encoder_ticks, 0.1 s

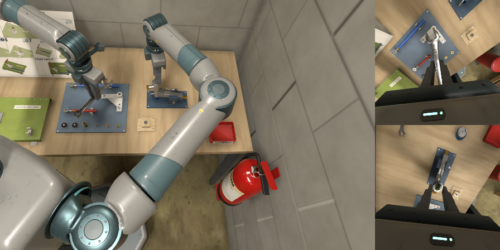R joints 97 16 -95 83 -83 88 115, 658 -32 178, 0 0 -100, -75 -66 0, 32. L joints 101 36 -96 130 97 -85 -88, 448 128 182, 0 0 -100, -3 -100 0, 17. Torso joints 728. Base. Camera 104 -372 993, 45 13 -88, 46 -88 10
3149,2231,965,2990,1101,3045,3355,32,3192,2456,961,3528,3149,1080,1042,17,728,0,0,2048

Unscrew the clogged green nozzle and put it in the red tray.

3140,2227,959,2993,1094,3035,3401,32,3192,2456,961,3528,3150,1080,1042,0,728,0,0,2048
